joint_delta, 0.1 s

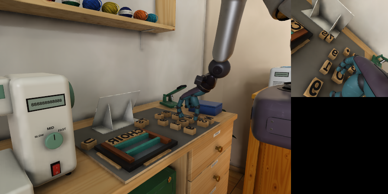R joints 25 39 -3 127 -42 -26 17, 445 -130 825, 0 -1 -100, 100 0 0, 52, tips 15 13 125, 24 80 125, 6 80 125, -10 40 66, -21 39 60. Torso joints 685. Base. Camera 63 521 1062, 69 -70 -20, -72 -70 -1

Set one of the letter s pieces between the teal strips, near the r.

R621509508482349482550499t500500500i500500500m500500500r500500500l500500499 B500500500
